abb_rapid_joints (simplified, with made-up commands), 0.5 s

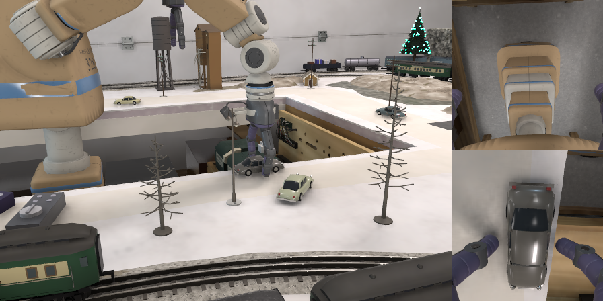R joints -57 147 28 85 -47 28 48, 448 -400 17, 0 1 -100, -1 100 1, 56, tips 0 -37 146, 0 36 147. L joints 156 -16 -128 77 -37 71 -73, 346 -4 268, 0 0 -100, 0 -100 0, 126, tips 0 75 146, 0 -74 147. Torso joints 451. Camera 150 -1171 315, 26 92 -30, 96 -28 -2
T_ROB_R: MoveAbsJ [-57.3,146.7,27.8,85.4,-47.3,28.5,48.4], v10, fine, tool0;
T_ROB_R: g_MoveTo 55.9;
T_ROB_R: Set_thumb [0.0,-36.8,145.9];
T_ROB_R: Set_index [0.0,35.7,146.7];
T_ROB_L: MoveAbsJ [156.0,-15.7,-127.6,77.4,-37.5,70.8,-72.8], v10, fine, tool0;
T_ROB_L: g_MoveTo 126.1;
T_ROB_L: Set_thumb [0.0,74.6,146.0];
T_ROB_L: Set_index [0.0,-74.1,146.5];
Set_torso [451.1];

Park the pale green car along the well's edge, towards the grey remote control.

T_ROB_R: MoveAbsJ [-54.0,146.3,29.0,85.9,-51.0,30.4,47.1], v50, fine, tool0;
T_ROB_R: g_MoveTo 60.2;
T_ROB_R: Set_thumb [0.0,-38.5,145.9];
T_ROB_R: Set_index [0.0,38.6,146.6];
T_ROB_L: MoveAbsJ [156.1,-15.7,-127.6,77.3,-37.5,70.9,-72.9], v10, fine, tool0;
